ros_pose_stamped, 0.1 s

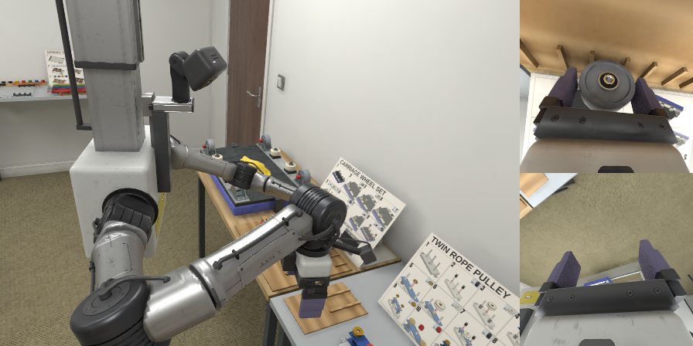R 407 -448 438, 0 0 -100, 0 -100 0, 94. L 695 199 44, 29 9 -95, -27 96 0, 84. Base. Camera 233 -927 932, 14 88 -46, 99 -12 7
right_pose: {position: {x: 0.4066, y: -0.4484, z: 0.4382}, orientation: {x: 1.000, y: 0.000, z: 0.000, w: 0.000}}
right_gripper: {position: 0.0940}
left_pose: {position: {x: 0.6952, y: 0.1990, z: 0.0443}, orientation: {x: -0.135, y: 0.979, z: 0.023, w: 0.152}}
left_gripper: {position: 0.0842}
base: {forward: 0.0000, left: 0.0000, turn_left: 0.000}

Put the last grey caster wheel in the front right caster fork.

right_pose: {position: {x: 0.4066, y: -0.4487, z: 0.4383}, orientation: {x: 1.000, y: 0.000, z: 0.000, w: 0.000}}
left_pose: {position: {x: 0.6954, y: 0.1992, z: 0.0447}, orientation: {x: -0.137, y: 0.978, z: 0.023, w: 0.153}}
left_gripper: {position: 0.0462}
